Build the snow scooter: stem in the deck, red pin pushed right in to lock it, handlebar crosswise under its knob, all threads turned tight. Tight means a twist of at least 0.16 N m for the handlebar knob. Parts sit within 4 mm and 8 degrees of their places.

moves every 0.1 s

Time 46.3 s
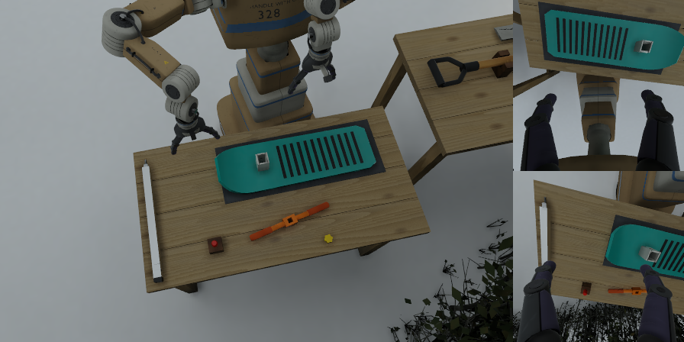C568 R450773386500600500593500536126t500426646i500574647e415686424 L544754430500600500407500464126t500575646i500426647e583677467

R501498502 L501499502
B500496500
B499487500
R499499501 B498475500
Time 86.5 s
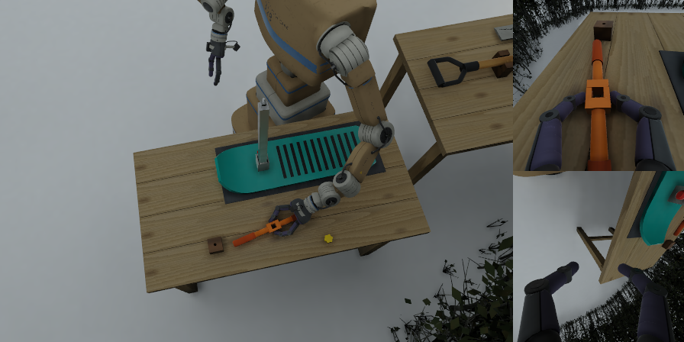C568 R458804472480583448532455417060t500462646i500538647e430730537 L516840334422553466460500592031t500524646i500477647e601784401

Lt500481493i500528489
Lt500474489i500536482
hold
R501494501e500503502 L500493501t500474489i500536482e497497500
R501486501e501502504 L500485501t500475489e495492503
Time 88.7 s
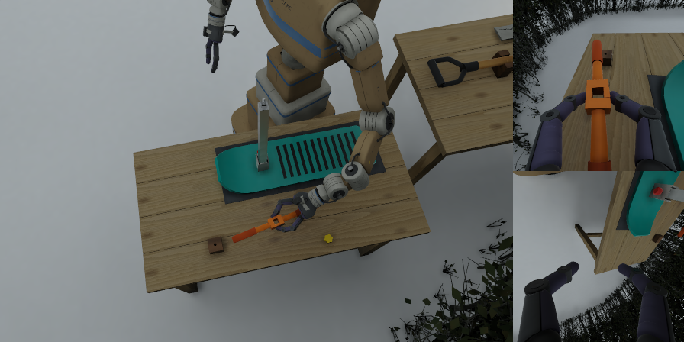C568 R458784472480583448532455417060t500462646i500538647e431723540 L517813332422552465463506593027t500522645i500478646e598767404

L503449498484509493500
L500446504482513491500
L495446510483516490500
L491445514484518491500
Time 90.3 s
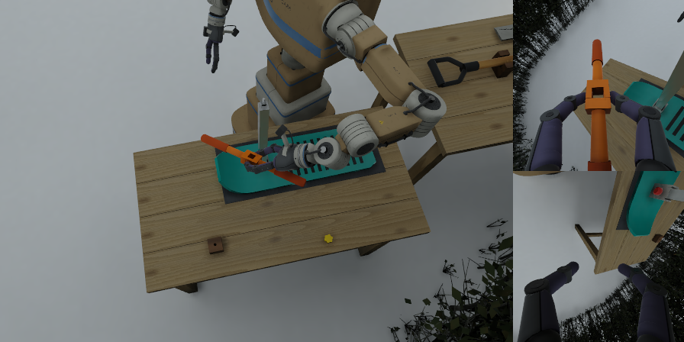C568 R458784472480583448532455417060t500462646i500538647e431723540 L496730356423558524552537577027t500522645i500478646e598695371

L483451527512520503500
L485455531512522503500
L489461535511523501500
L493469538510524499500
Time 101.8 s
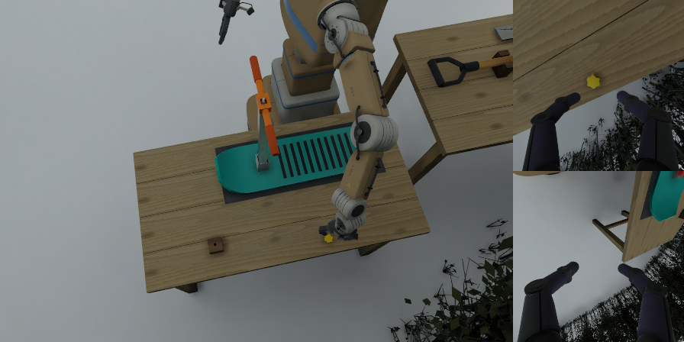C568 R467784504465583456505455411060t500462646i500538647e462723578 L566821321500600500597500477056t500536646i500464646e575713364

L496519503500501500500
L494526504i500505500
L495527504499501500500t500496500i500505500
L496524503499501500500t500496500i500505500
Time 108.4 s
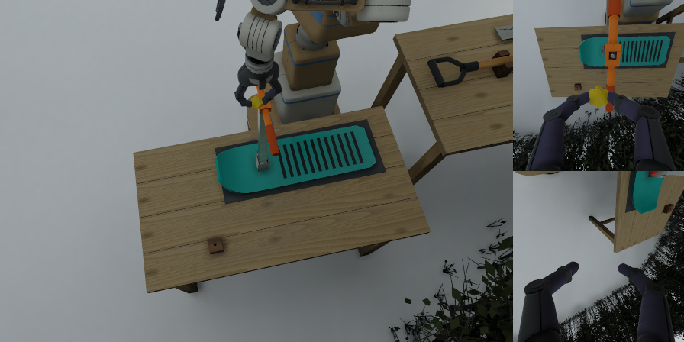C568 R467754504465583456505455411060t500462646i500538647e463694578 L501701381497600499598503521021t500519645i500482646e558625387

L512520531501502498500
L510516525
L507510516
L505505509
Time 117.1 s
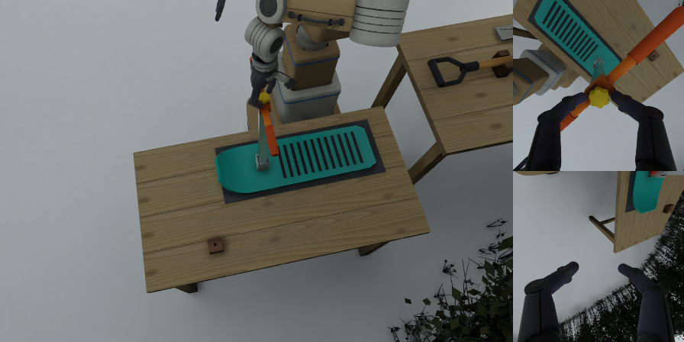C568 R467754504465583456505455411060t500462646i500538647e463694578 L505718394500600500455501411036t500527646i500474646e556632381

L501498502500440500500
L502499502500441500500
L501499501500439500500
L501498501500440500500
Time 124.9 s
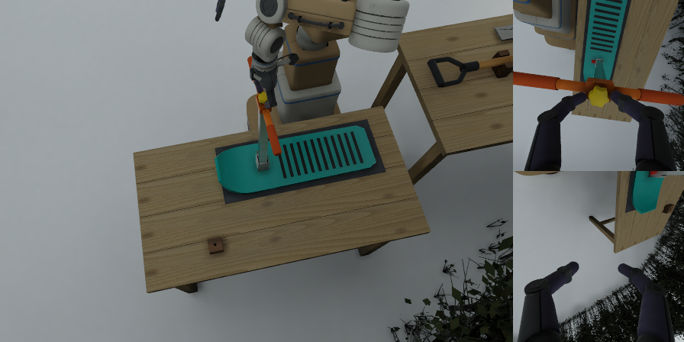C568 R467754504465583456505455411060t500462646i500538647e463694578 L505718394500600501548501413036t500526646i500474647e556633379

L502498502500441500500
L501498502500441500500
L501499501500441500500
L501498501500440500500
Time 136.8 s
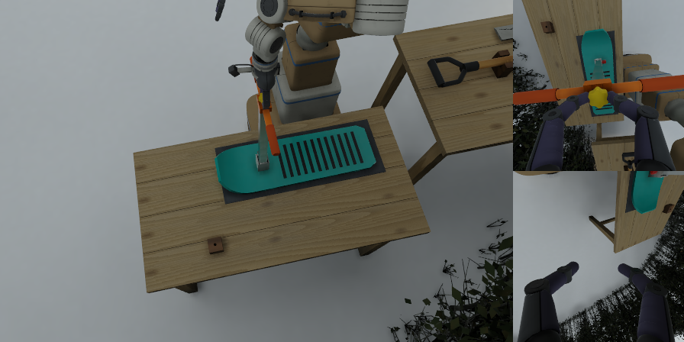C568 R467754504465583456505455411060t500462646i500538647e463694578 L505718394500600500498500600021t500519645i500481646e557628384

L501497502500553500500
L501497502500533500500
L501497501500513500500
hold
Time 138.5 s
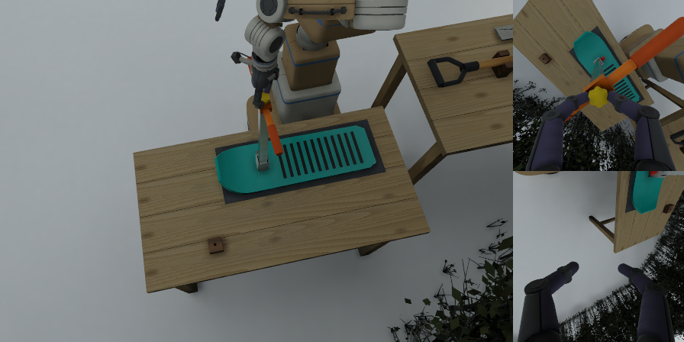C568 R467754504465583456505455411060t500462646i500538647e463694578 L505718394500600500538500592026t500521646i500479647e557627385

L502497502500470500500t500506500i500495500
L502498501500456500500t500504500
L501499501499447500500
L501499501499441500500
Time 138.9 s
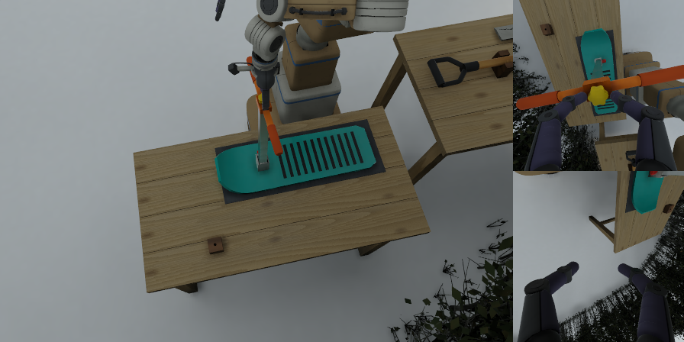C568 R467754504465583456505455411060t500462646i500538647e463694578 L505717394500600500482500598035t500526646i500474647e557628384

L501499502500440500500e497506495
L501499502500440501500
L502499501500439500500
L502498501500440500500
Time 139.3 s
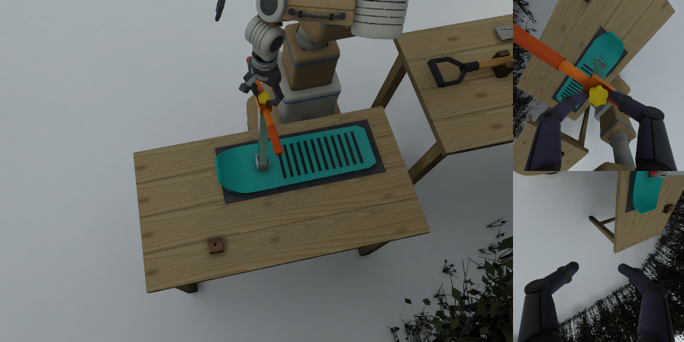C568 R467754504465583456505455411060t500462646i500538647e463694578 L505718394500600500414500552036t500526646i500474647e557630383

L501498502500440500500
L501498502500440500500
L501499501500441500500
L501499501500439500500
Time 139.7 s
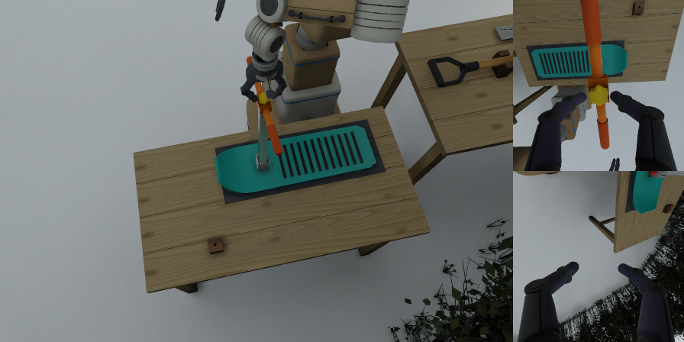C568 R467754504465583456505455411060t500462646i500538647e463694578 L505718394500600500404500471036t500526646i500474647e557631382

L501498502500438500500
L501498502500440500500e496504497
L501498502500439499500
L501499501500439499500
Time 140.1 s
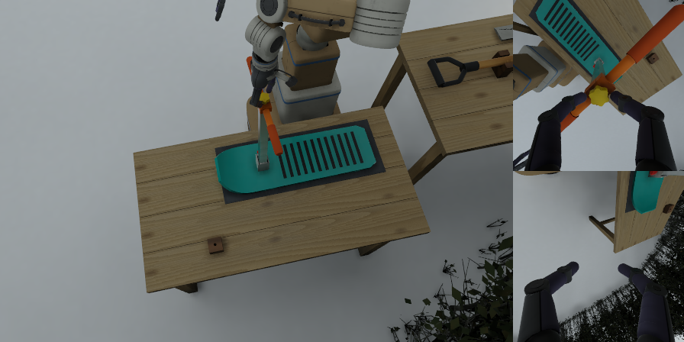C568 R467754504465583456505455411060t500462646i500538647e463694578 L505717395500600501460501408036t500526646i500474647e556632380

L501499501500440500500
L501498501500439500500
L501498501500439500500
L501498502500440500500
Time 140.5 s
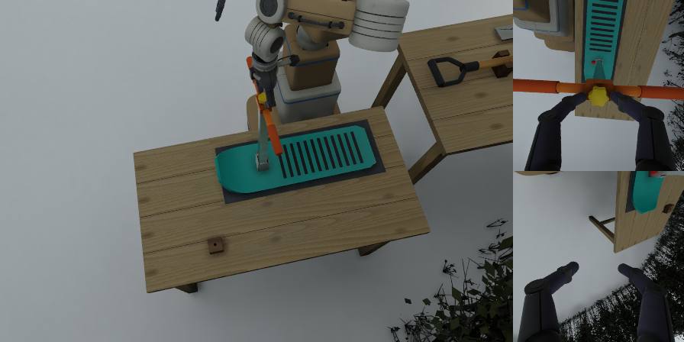C568 R467754504465583456505455411060t500462646i500538647e463694578 L505717394500600501543501410036t500526646i500474647e556633379

L501499502499441500500e499497503
L501499502499440500500
L501498502500439500500
L501498501500440500500
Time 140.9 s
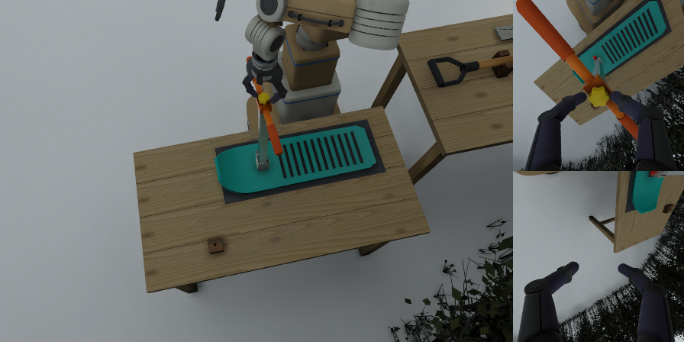C568 R467754504465583456505455411060t500462646i500538647e463694578 L505718395500600500596500472036t500526646i500474647e556633380

L501499501500443500500
L501499501500463501500
hold
L502498502500497500500
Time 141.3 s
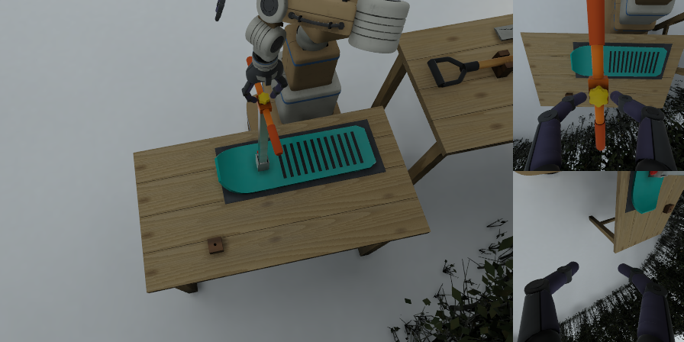C568 R467754504465583456505455411060t500462646i500538647e463694578 L505718394499600500597501526036t500526646i500474647e557634379

hold
hold
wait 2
L501499501
L501500501
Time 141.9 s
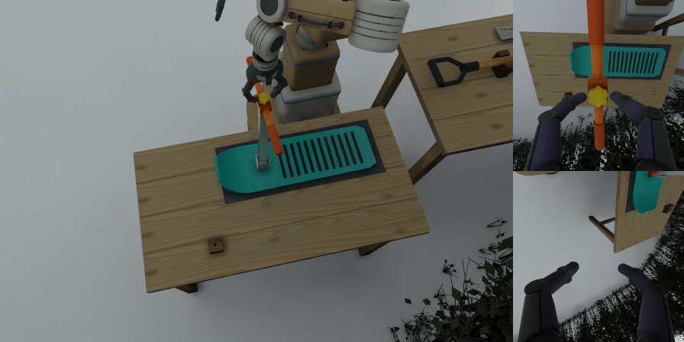C568 R467754504465583456505455411060t500462646i500538647e463694578 L505718395500600500597500526036t500526646i500474647e556634379

hold
hold
hold
L501498501500503500500t500496501i500505500
L501498501500506500500
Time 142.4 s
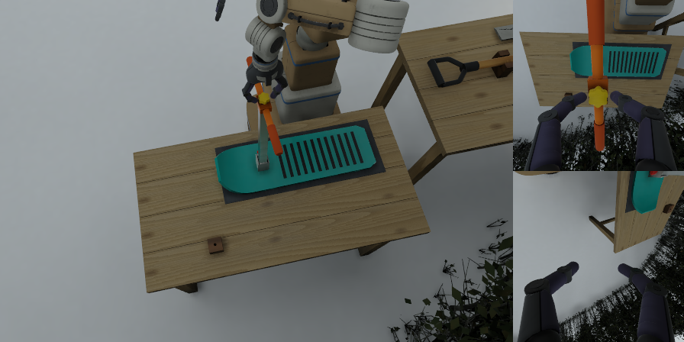C568 R467754504465583456505455411060t500462646i500538647e463694578 L505718394500600500597500525034t500525646i500475647e556634379

L501498501500509500500t500496500i500505500
L501498502500511500500t500494500i500505500
L501499502500520500500t500494500i500505500
L501499502500530501500t500499500i500502500
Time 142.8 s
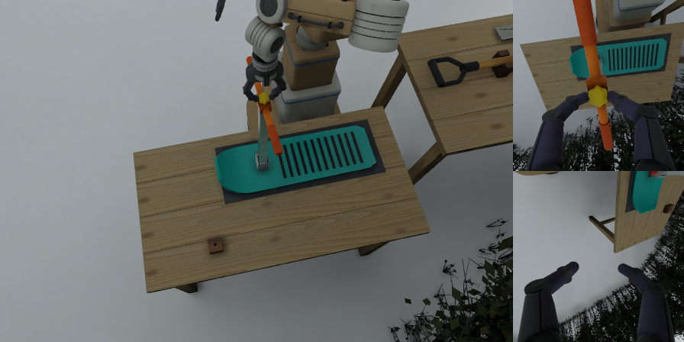C568 R467754504465583456505455411060t500462646i500538647e463694578 L505718394500600500600500507024t500520647i500479647e556633380

L501499501500541501500t500491496i500516494
L501499501500548500500t500482491i500530486
L501498501499551500500t500475487i500537479
L501498502499552500500t500476488i500536480
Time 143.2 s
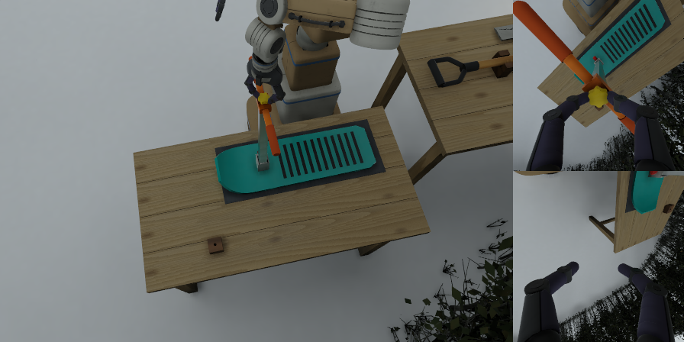C568 R467754504465583456505455411060t500462646i500538647e463694578 L505718394500600501584501446021t500519645i500481646e557632380

L501498502500553500500t500475488i500537480
L502497502500553500500e497499501
L501497502500553500500
L501498501500553500500
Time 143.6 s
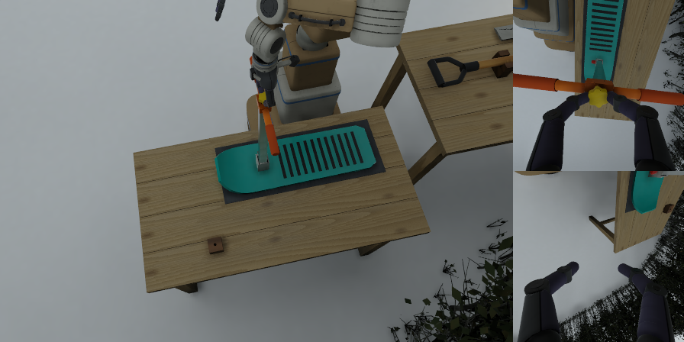C568 R467754504465583456505455411060t500462646i500538647e463694578 L505718394500600501525501403021t500518645i500481646e557632381

L501498501500553500500
L501497502500552500500
L501497502499553500500
L501497502499552501500
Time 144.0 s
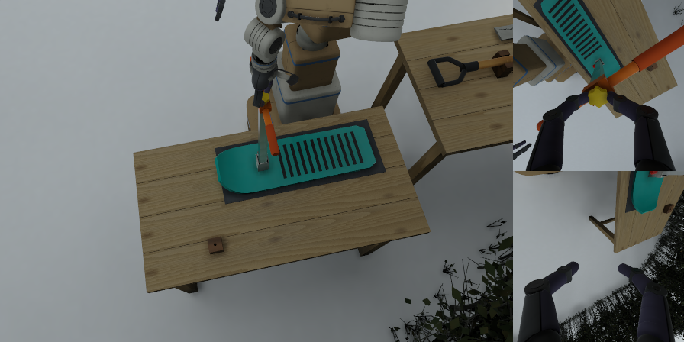C568 R467754504465583456505455411060t500462646i500538647e463694578 L505718394501600500453501412021t500518645i500481646e556630382

L501497502500554501500
L502497501500553500500
L501497501500554500500
L501497502500554500500
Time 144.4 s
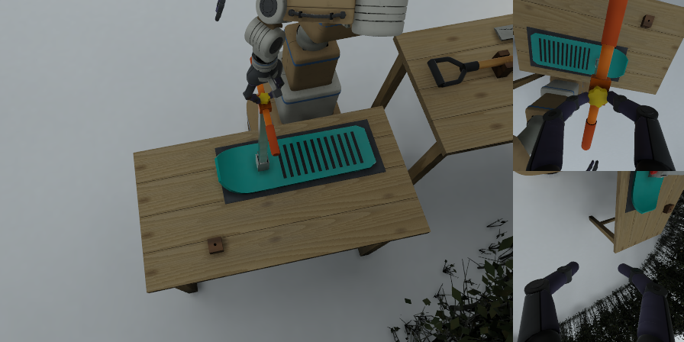C568 R467754504465583456505455411060t500462646i500538647e463694578 L505718394501600500405501467021t500518645i500481646e556629384

L501497502500553500500
L501497502500552500500e498499501
L501497501500547500500e498504497
L501497501500540501500e498506495
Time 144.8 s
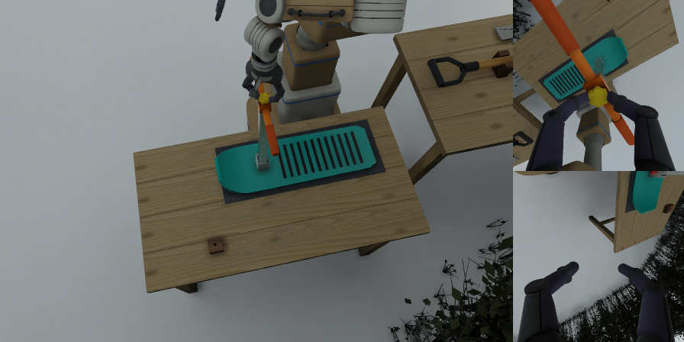C568 R467754504465583456505455411060t500462646i500538647e463694578 L505718394501600500407501537021t500518645i500481646e556628384

L501497502500531501500
L502497502500524500500
L502497502500520500500
L501497502500519500500
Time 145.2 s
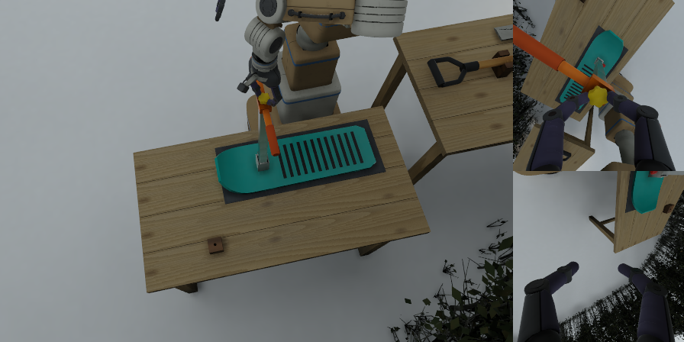C568 R467754504465583456505455411060t500462646i500538647e463694578 L505718394501600500427500569021t500519645i500481646e556629383

L501497502500519500500
L501497501500518500500
L501497501500514501500
L501497502500510501500
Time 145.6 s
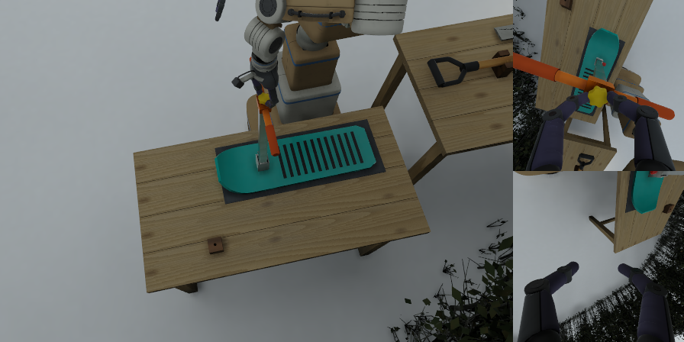C568 R467754504465583456505455411060t500462646i500538647e463694578 L505718394500600500446500584021t500519645i500481646e556628384

L501498502500497500500
hold
hold
hold
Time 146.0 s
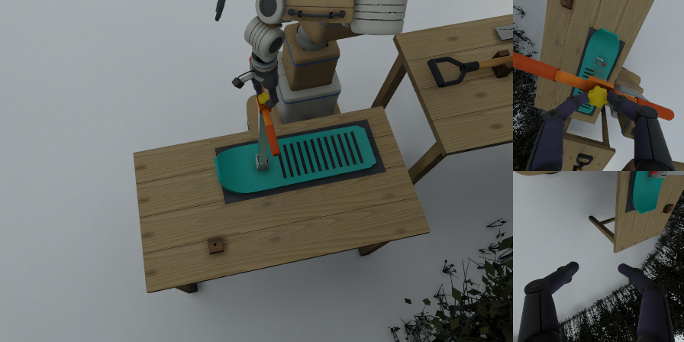C568 R467754504465583456505455411060t500462646i500538647e463694578 L505718394500600500443500582021t500518645i500481646e556628384

hold
L501497501500496500500t500485494i500524490
L502496501500492500500t500497499i500504499
L502493502t500502500i500498500
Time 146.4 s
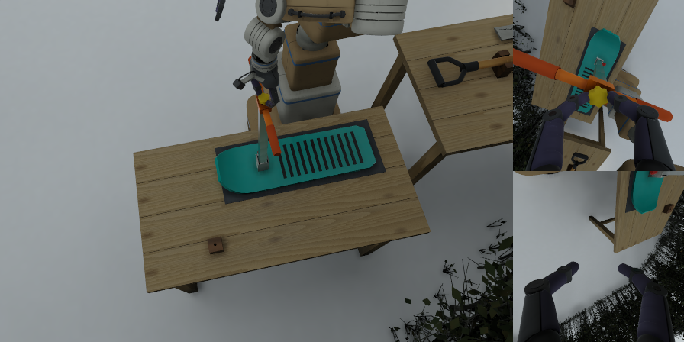C568 R467754504465583456505455411060t500462646i500538647e463694578 L505718394501600500438500578023t500520646i500480647e556628384

L501490502500497500500t500503500i500496500
L500485503t500507500i500493500e499498502
L499481506t500521500i500479499e498499501
L496478514t500521500i500480500e495494507
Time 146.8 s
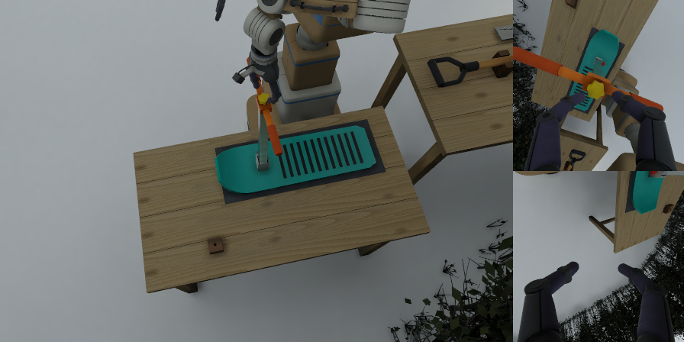C568 R467754504465583456505455411060t500462646i500538647e463694578 L504712396500600500437500577050t500534646i500467647e557628384

L494478522499501499500e490489513
L491480533e484490513
L491483539e482491513
L493486540e483493512
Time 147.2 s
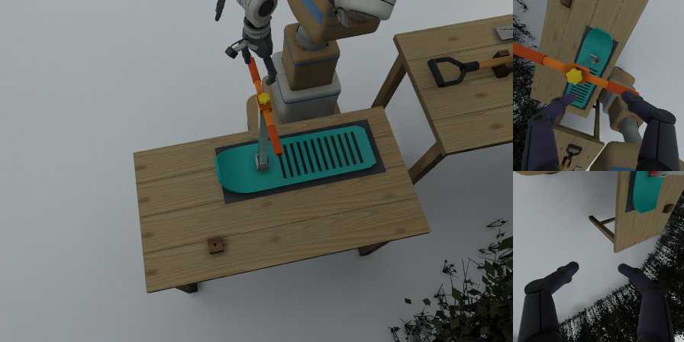C568 R466754504465583456505455411060t500462646i500538647e463694578 L500704409501600499437502578070t500544646i500457647e553624389

L496488537e484496509
L498490530e488498506
L499492523501499501500
L500494515
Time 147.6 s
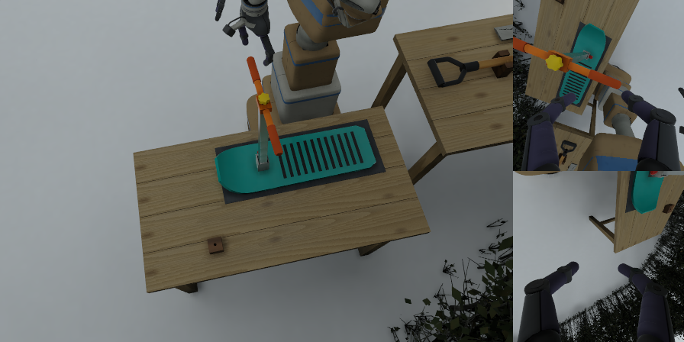C568 R467754504465583456505455411060t500462646i500538647e463694578 L499701420501600499437501578070t500544646i500457647e548622393

L501496509
hold
hold
L501499501501500500500
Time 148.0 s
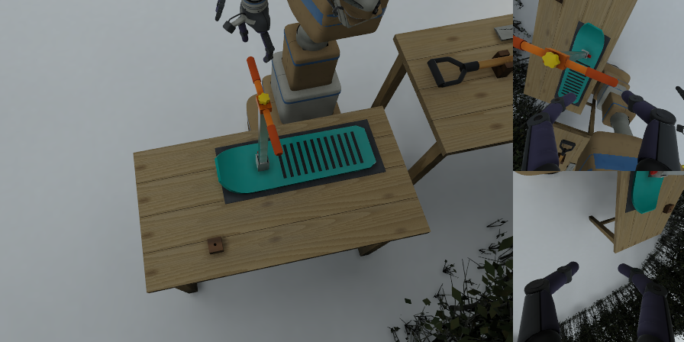C568 R467754504465583456505455411060t500462646i500538647e463694578 L499701421501600500437501578070t500544646i500457647e548621394

hold
hold
hold
hold
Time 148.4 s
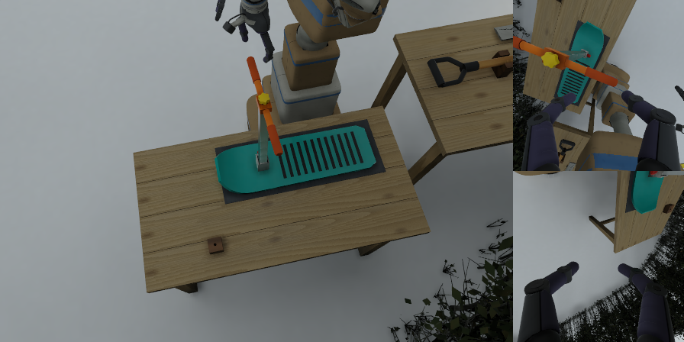C568 R467754504465583456505455411060t500462646i500538647e463694578 L499701421501600500437500578070t500544646i500457647e548621393

hold
hold
hold
hold
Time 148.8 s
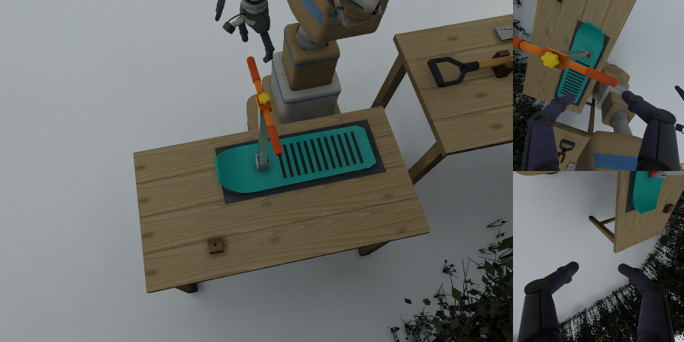C568 R467754504465583456505455411060t500462646i500538647e463694578 L499701421501600500437500578070t500544646i500457647e548621393

done
